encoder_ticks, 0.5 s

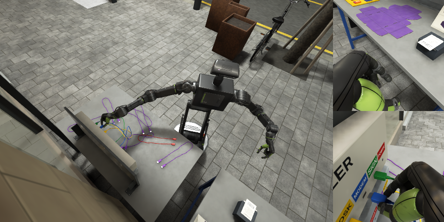R joints 33 65 -4 58 15 -71 106, 447 -809 208, 55 -29 -78, -47 -88 0, 4, tips 17 34 124, 16 59 125, 7 46 63, -10 43 56, -22 42 51. L joints -24 47 43 122 57 -68 54, 398 454 180, 40 -44 -80, -74 -67 0, 18, tips 15 -24 125, 15 -70 126, 6 -44 74, -10 -40 66, -21 -39 59. Torso joints 458. Base. Camera 952 -282 1310, -57 -5 -82, -19 98 8
2428,2787,2006,2711,2217,1244,3250,4,17,34,124,16,59,125,7,46,63,-10,43,56,-22,42,51,1777,2585,2532,3434,2697,1279,2667,18,15,-24,125,15,-70,126,6,-44,74,-10,-40,66,-21,-39,59,458,0,0,2048

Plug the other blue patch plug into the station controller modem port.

2477,2775,1973,2674,2197,1255,3211,0,17,48,120,18,46,120,7,46,63,-11,43,55,-21,41,51,1777,2585,2532,3434,2697,1279,2667,18,15,-24,124,15,-70,126,6,-44,75,-10,-40,66,-21,-39,60,458,0,0,2048
